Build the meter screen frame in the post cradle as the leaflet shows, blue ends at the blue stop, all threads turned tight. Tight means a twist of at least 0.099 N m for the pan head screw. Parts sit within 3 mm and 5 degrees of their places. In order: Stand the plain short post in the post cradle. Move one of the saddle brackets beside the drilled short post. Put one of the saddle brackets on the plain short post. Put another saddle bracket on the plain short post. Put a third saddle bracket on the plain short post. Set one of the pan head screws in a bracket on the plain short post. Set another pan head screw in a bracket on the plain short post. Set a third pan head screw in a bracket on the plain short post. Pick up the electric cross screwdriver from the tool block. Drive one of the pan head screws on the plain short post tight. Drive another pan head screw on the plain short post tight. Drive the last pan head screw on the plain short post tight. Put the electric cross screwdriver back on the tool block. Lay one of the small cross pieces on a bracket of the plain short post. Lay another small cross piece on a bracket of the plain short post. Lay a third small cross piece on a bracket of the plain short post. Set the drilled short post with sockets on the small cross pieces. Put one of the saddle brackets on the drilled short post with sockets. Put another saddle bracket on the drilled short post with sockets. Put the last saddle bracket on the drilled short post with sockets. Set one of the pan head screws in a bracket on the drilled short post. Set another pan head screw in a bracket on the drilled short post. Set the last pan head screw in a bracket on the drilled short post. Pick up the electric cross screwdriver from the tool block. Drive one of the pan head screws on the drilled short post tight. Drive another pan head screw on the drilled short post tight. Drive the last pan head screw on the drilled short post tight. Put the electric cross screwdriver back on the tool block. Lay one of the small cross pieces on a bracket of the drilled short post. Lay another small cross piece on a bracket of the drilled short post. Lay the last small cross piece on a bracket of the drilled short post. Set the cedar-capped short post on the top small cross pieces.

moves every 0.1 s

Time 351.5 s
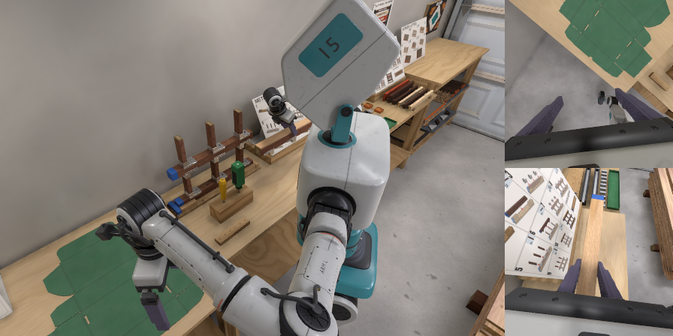C539 R545701558539585535567500425038e590637555 L453662337500600500498500600128e514611296

R496481494e494484500 Le499500500
R497480494e494482499
R495475492e491476498
R492466487e489467497
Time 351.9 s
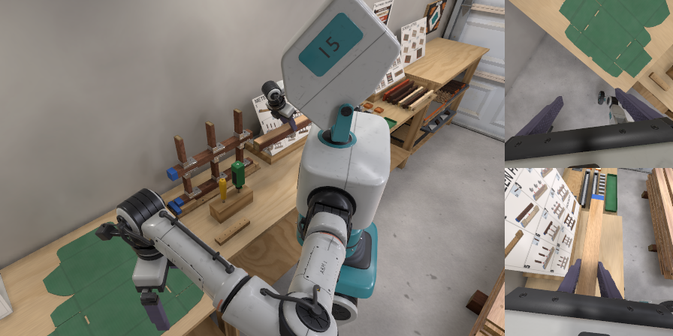C539 R543692555539585535567500426038e588629554 L453662337500600500498500600128e514611296

R490460484e486462494
R485456479501501500500e482459492
R480454474501504502500e477458488
R475456471502509506500e477461486
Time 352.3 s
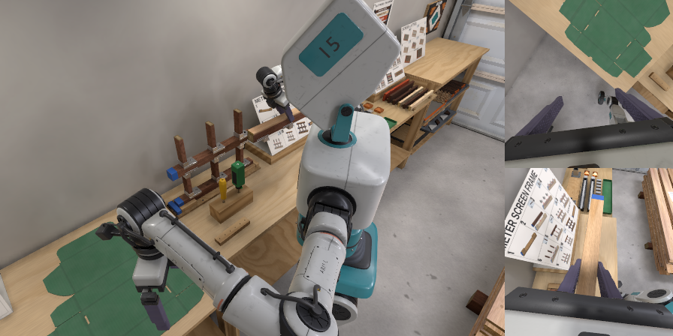C539 R537674546539585534564501423038e580612551 L453662337500600500498500600128e514611296

R473461471502514510500e480467485
R472467472502518513500e483473486
R471472474502521514500e486477487
R471477476502523515500e488480487
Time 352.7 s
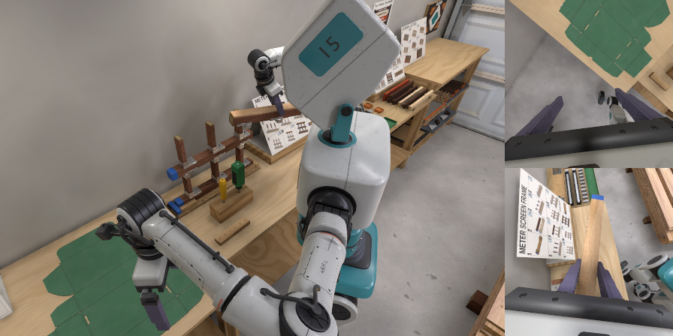C539 R525660534532591527540513409038e573600545 L453662337500600500498500600128e514611296

R472480478502525515500e490483488
R473481480501526514500e492486489
R474483481500526513500e493487490
R474484482500526513500
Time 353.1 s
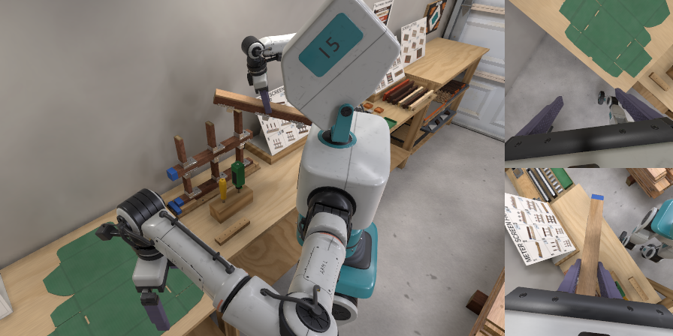C539 R513652526522596517497518402038e569593540 L453662337500600500498500600128e514611296

R474485483499527513500
R475486485498528512500
R476487486497528510500
R476488486496528509500e494498497
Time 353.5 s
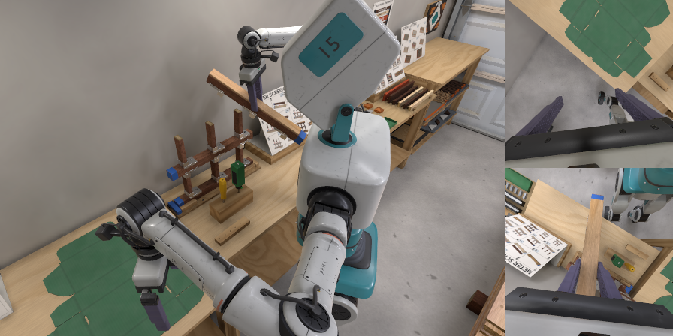C539 R502647519510599507453511412038e566590537 L453662337500600500498500600128e514611296

R476489487495528509500
R477489488494528508500e495501499
R477489489494529508500e494503501
R477490489493529507500
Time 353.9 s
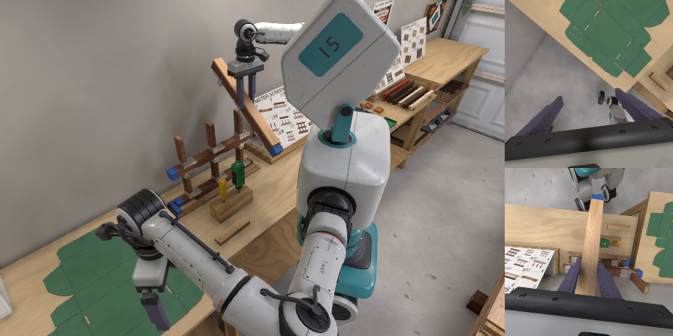C539 R492643514498600497419496441038e564591537 L453662337500600500498500600128e514611296

R478491490492529506500
R478491490490528504500
R478491491490528504500e494505502
R478492492489529503500e495506503
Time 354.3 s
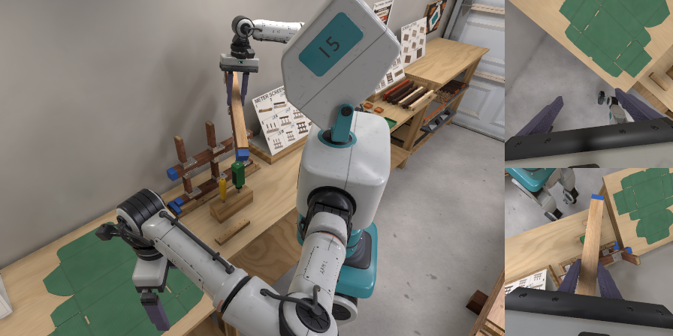C539 R483640510488598487404485478038e562591537 L453662337500600500498500600128e514611296

R478493493488529503500e497502500
R478493494487528502500e498500499
R479494494486527501500e498500500
R480497495485527500500e499501501
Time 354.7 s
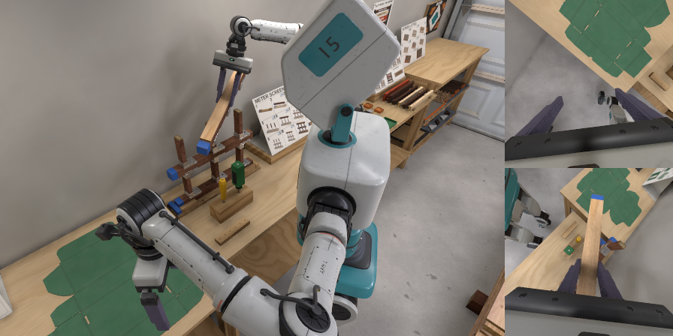C539 R473638507475594477405481525038e561592538 L453662337500600500498500600128e514611296

R480499496485526499500
R482501497485524499500
R484503498486522499500
R488509499489517499500
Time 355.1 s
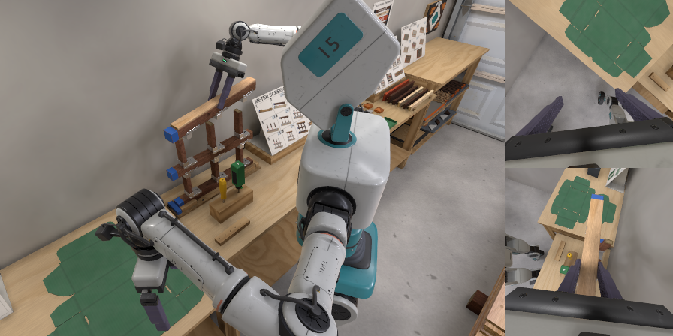C539 R463639506464587467425494566038e561594539 L453662337500600500498500600128e514611296

R493513500492510499500
R497511500496504499500
R499506500
R500502499500500500500
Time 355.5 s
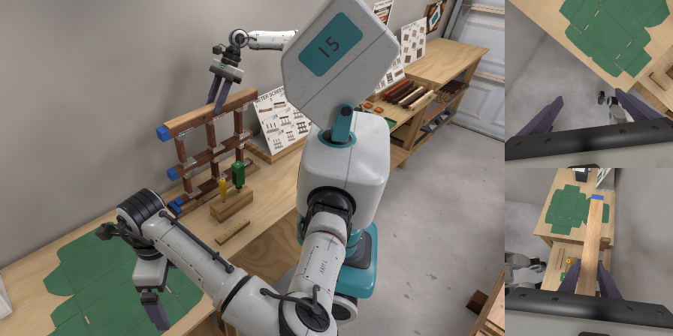C539 R461644506462585464432500573038e561596540 L453662337500600500498500600128e514611296

R501501500
hold
hold
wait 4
R501497499
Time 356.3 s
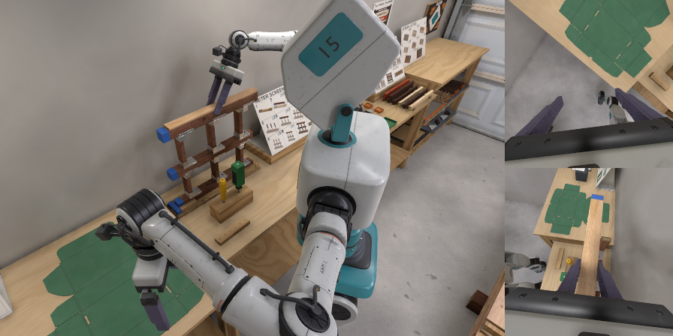C539 R461645506462585464432500573038e561597541 L453662337500600500498500600128e514611296

hold
hold
hold
R498500505
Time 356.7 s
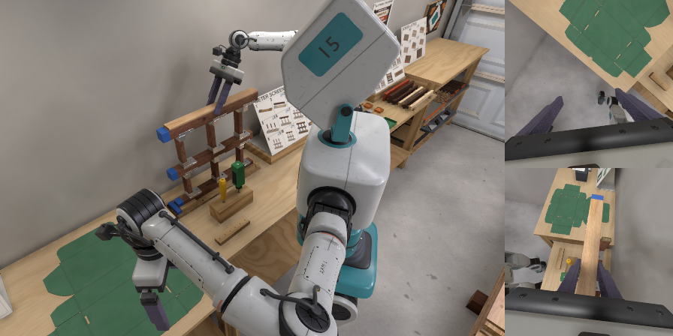C539 R461645506462585464432500573038e561596541 L453662337500600500498500600128e514611296

R496501512
R492503523
R488505530e490513505
R488509528e490515505
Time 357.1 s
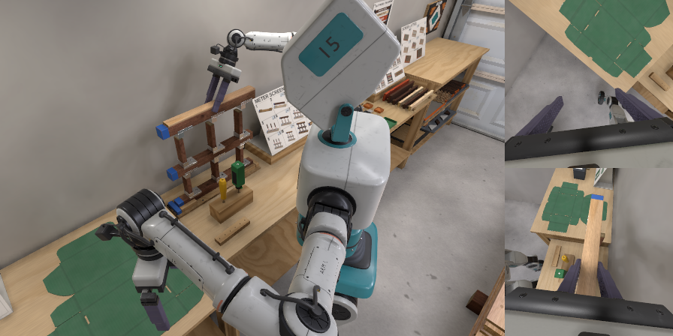C539 R458647515462585464432501573038e558600542 L453662337500600500498500600128e514611296

R491512522
R496515512
R499517504
R501516500
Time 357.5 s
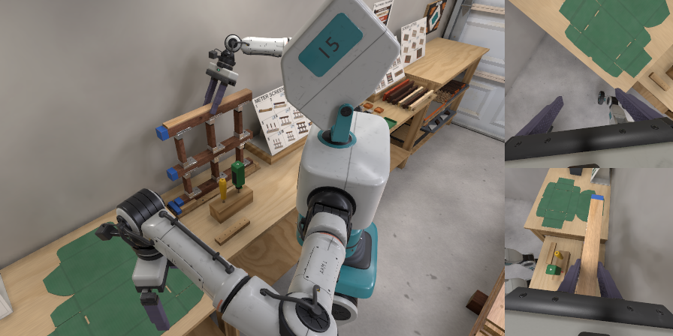C539 R455653521462585464432500573038e556604544 L453662337500600500498500600128e514611296

R501514499
R501511499
R500507500
R501503500
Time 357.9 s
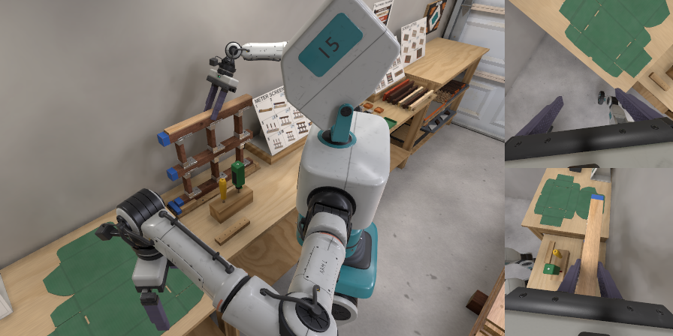C539 R455660521461585464432500573038e556606545 L453662337500600500498500600128e514611296

hold
hold
R500500500
R500502499500500500510
R500502499
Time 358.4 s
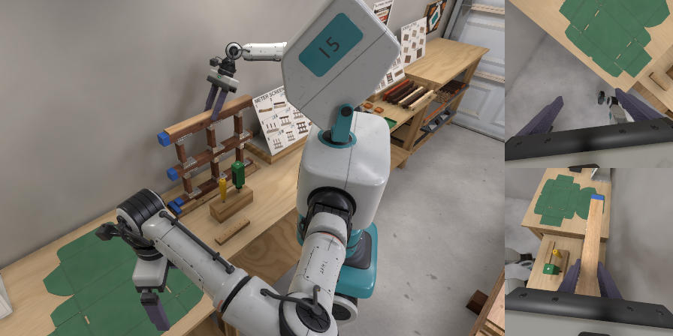C539 R455660521461585464432500573038e557607545 L453662337500600500498500600128e514611296

hold
R500502500500500499500
hold
hold
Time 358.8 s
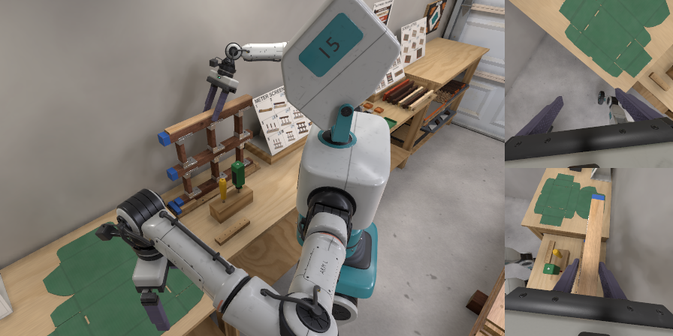C539 R455660520462585464432500573048e556607545 L453662337500600500498500600128e514611296

hold
hold
hold
hold
R499500501
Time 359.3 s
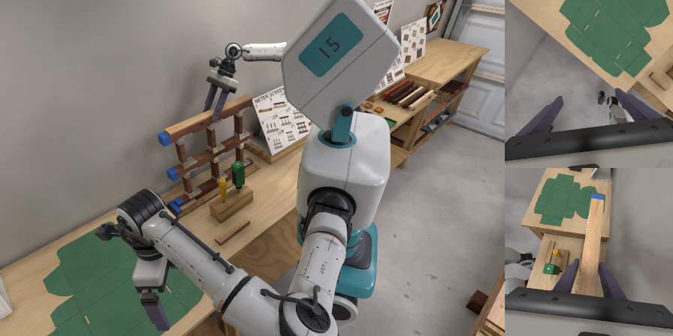C539 R455660521462585464432500573048e556607545 L453662337500600500498500600128e514611296

hold
hold
hold
R503494502
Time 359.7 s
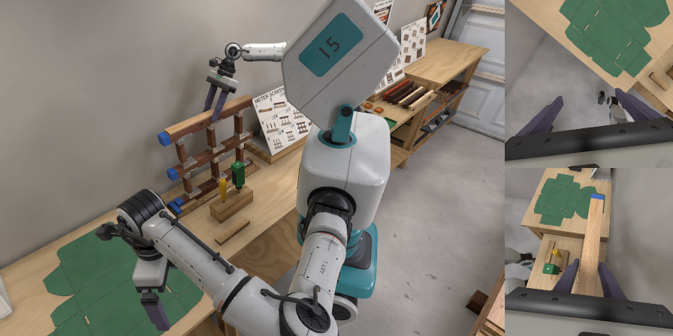C539 R455660521462585464432500573048e556607545 L453662337500600500498500600128e514611296

R506488505
R509480509
R512475510
R514475505
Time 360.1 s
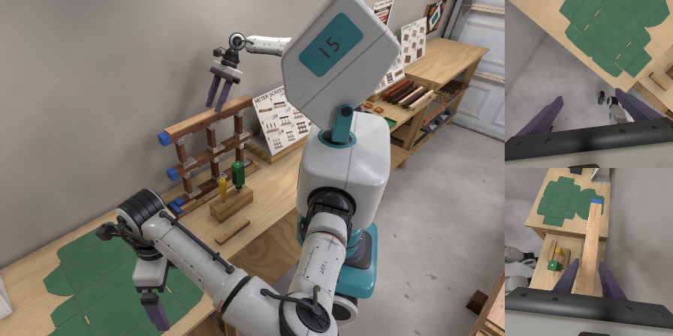C539 R459652524461585464432500573048e559605545 L453662337500600500498500600128e514611296

R516478497
R521485481
R526491465e524493502
R529495454
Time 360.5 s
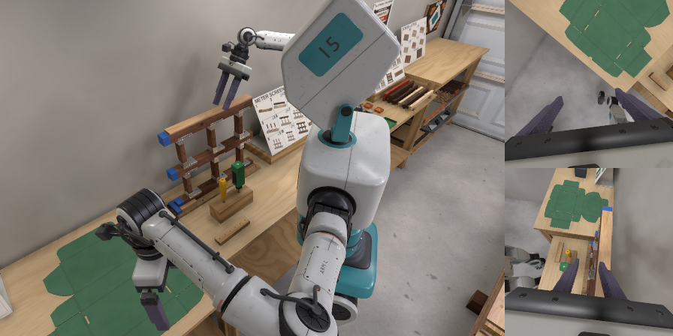C539 R468645516461585465432500574048e567603546 L453662337500600500498500600128e514611296

R529498450
R526499456
R521499465
R514498477
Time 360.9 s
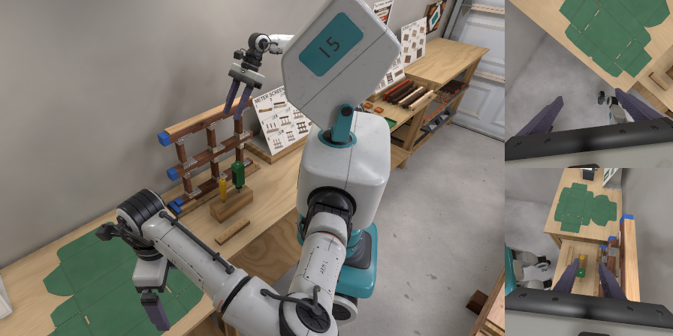C539 R480645496461585465432500574048e575601546 L453662337500600500498500600128e514611296

R508498486
R504499493
hold
hold
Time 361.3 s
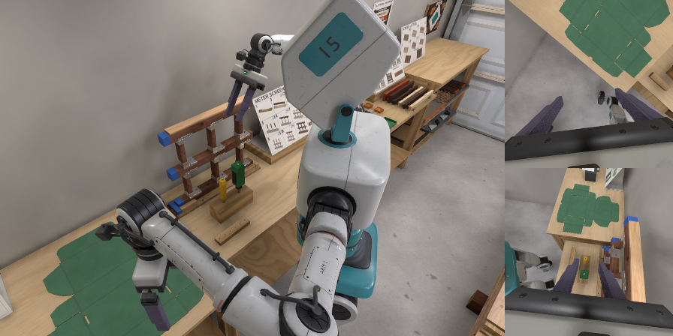C539 R481644493462585464432500573048e575600545 L453662337500600500498500600128e514611296

hold
hold
hold
hold
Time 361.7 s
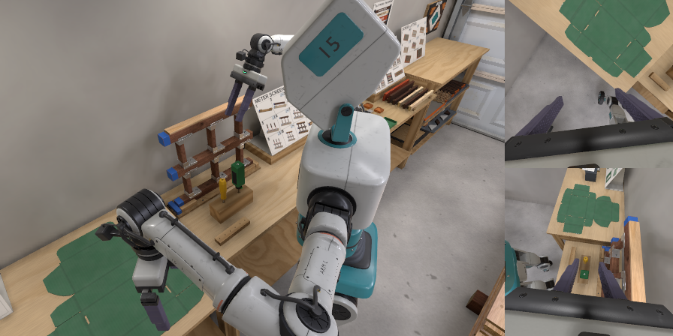C539 R481644493462585464432500573048e575600545 L453662337500600500498500600128e514611296

hold
hold
hold
hold
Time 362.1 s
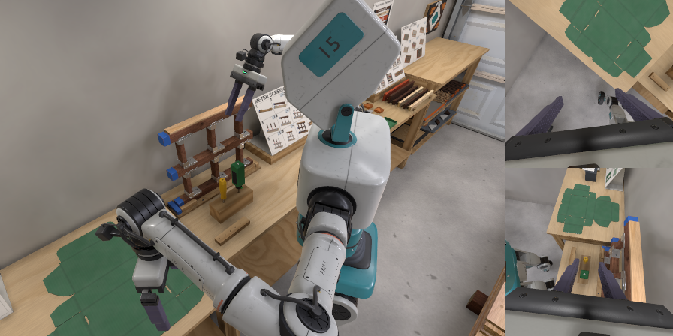C539 R481644493462585464432500573048e575600545 L453662337500600500498500600128e514611296

done
